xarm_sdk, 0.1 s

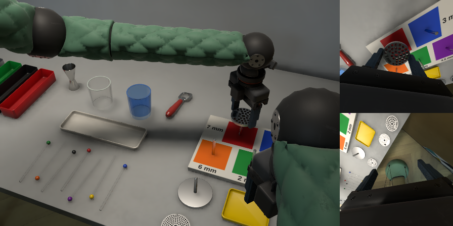R 628 -129 284, 0 0 -100, 0 -100 0, 110. L 868 246 95, 0 0 -100, 0 -100 0, 69. Camera 373 -296 765, 32 66 -68, 89 -45 -1
right.set_servo_cartesian([628.0, -128.6, 284.4, 179.9, 0.1, 0.0])
right.set_gripper_position(850)
left.set_servo_cartesian([868.1, 245.6, 95.4, -179.9, 0.0, 0.0])
left.set_gripper_position(535)

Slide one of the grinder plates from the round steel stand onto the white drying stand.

right.set_servo_cartesian([627.9, -128.5, 284.4, 179.9, 0.1, 0.0])
left.set_servo_cartesian([867.5, 244.6, 93.9, -179.9, 0.1, 0.0])
left.set_gripper_position(459)
